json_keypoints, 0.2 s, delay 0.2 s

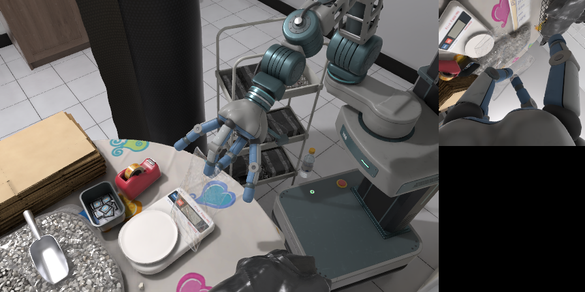R 619 115 263, 72 43 -54, 47 27 84, 0, tips 0 -10 160, 97 0 156, 0 7 158, -97 0 156. Camera 726 522 824, -19 -62 -76, -96 29 -1
{"arm": {"points": [532.7, 63.9, 328.2, 614.8, 112.6, 254.7, 624.2, 118.0, 271.6], "thumb": [0.0, -10.1, 159.7], "index": [97.4, 0.0, 156.0], "middle": [0.0, 7.3, 158.4], "ring": [-96.9, 0.0, 155.7]}}

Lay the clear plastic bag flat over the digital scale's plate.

{"arm": {"points": [590.0, 61.7, 325.1, 673.7, 110.9, 253.9, 682.7, 116.2, 271.0], "thumb": [0.0, 1.9, 153.7], "index": [97.3, 0.0, 156.1], "middle": [0.0, -4.6, 152.3], "ring": [-97.0, 0.0, 155.7]}}
